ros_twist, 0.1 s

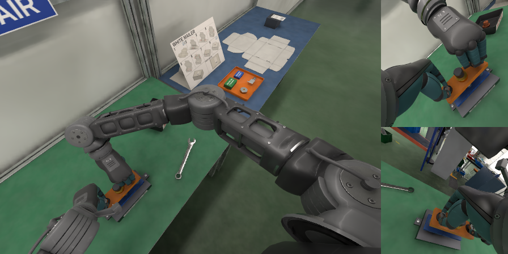R 484 -54 120, 0 0 -100, -99 16 0, 4, tips 15 32 124, 16 59 125, 6 44 72, -10 40 64. L 485 54 120, 0 1 -100, -97 24 0, 4, tips 15 -32 124, 16 -59 125, 6 -43 72, -10 -40 64. Base. Camera 204 -55 701, 35 -43 -83, -78 -63 0

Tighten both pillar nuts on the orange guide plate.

right_twist: {linear: {x: 0.002, y: 0.004, z: 0.000}, angular: {x: 0.07, y: -0.06, z: -1.74}}
right_gripper: {position: 0.000}
right_thumb: {thumb_x: -0.002, thumb_y: 0.011, thumb_z: 0.006}
right_index: {index_x: -0.004, index_y: -0.013, index_z: 0.002}
right_middle: {middle_x: 0.000, middle_y: 0.002, middle_z: -0.021}
right_ring: {ring_x: 0.000, ring_y: 0.001, ring_z: -0.022}
left_twist: {linear: {x: 0.000, y: 0.000, z: 0.000}, angular: {x: 0.02, y: 0.01, z: -1.73}}
left_gripper: {position: 0.000}
left_thumb: {thumb_x: 0.000, thumb_y: 0.000, thumb_z: 0.000}
left_index: {index_x: 0.000, index_y: 0.000, index_z: 0.000}
left_middle: {middle_x: 0.000, middle_y: -0.002, middle_z: -0.021}
left_ring: {ring_x: 0.000, ring_y: -0.001, ring_z: -0.022}
cmd_vel: {linear: {x: 0.000, y: 0.000}, angular: {z: 0.00}}
